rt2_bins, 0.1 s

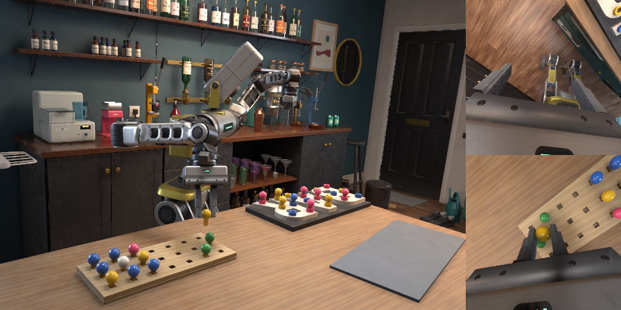R 275 -629 123, 21 -31 -93, -83 -56 1, 25. L 314 254 283, 0 0 -100, 0 -100 0, 110. Base. Camera 619 -1512 473, -30 93 -20, 95 31 6

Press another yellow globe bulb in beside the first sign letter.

0 134 146 128 126 128 138 218 128 128 128 128 128 128 0 128 128 128
